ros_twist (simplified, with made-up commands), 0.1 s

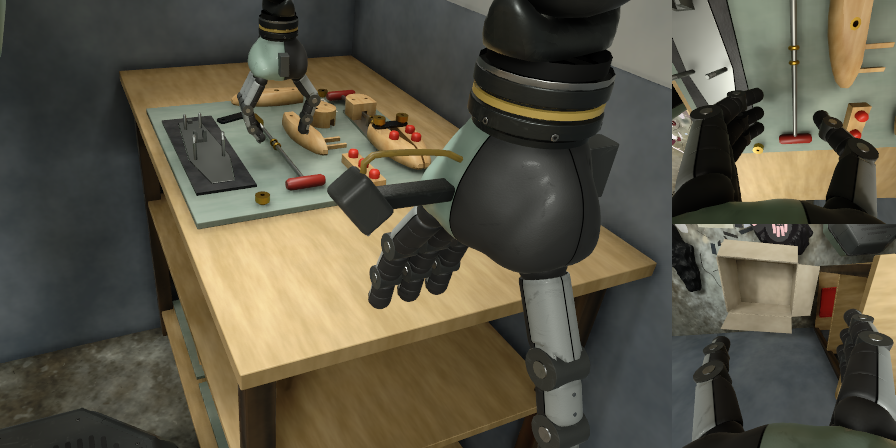R 376 -570 220, 0 0 -100, 0 100 0, 126, tips 0 -75 145, 23 74 147, 0 74 147, -23 74 147. L 487 96 83, 0 1 -100, 99 -15 0, 58, tips 0 44 145, 23 -32 147, 0 -32 147, -23 -32 147. Base. Camera 181 -767 467, 38 76 -53, 91 -41 6

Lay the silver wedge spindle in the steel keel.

right_twist: {linear: {x: 0.000, y: 0.000, z: 0.000}, angular: {x: 0.00, y: 0.00, z: 0.00}}
right_gripper: {position: 0.126}
right_thumb: {thumb_x: 0.000, thumb_y: 0.000, thumb_z: 0.000}
right_index: {index_x: 0.000, index_y: 0.000, index_z: 0.000}
right_middle: {middle_x: 0.000, middle_y: 0.000, middle_z: 0.000}
right_ring: {ring_x: 0.000, ring_y: 0.000, ring_z: 0.000}
left_twist: {linear: {x: 0.030, y: 0.031, z: -0.057}, angular: {x: -0.01, y: 0.02, z: 0.34}}
left_gripper: {position: 0.046}
left_thumb: {thumb_x: 0.000, thumb_y: -0.028, thumb_z: 0.001}
left_index: {index_x: 0.000, index_y: 0.011, index_z: 0.001}
left_middle: {middle_x: 0.000, middle_y: 0.011, middle_z: 0.001}
left_ring: {ring_x: 0.000, ring_y: 0.011, ring_z: 0.001}
cmd_vel: {linear: {x: 0.000, y: 0.000}, angular: {z: 0.00}}
